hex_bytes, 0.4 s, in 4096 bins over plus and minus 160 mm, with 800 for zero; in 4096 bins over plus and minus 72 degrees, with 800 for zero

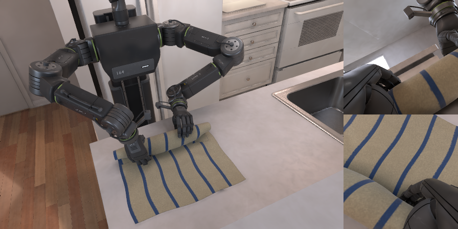R -141 605 621, 5 66 75, 24 72 -66, 53, tips 14 6 105, 18 72 106, 3 71 105, -11 70 102, -23 68 92. L -25 607 674, -5 66 -75, -24 72 65, 51, tips 13 -8 105, 18 -71 106, 3 -71 105, -10 -70 102, -23 -68 92. Base. Camera 643, -5 60 80, 100 8 0

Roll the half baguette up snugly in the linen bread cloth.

83E7F078977C8017D546B7F273280D7FF87F8017FE87D8027FF86D8007FE8737FB7FE7F980672C8087BB8DB800800800800800800800800800800800800800800800800800800
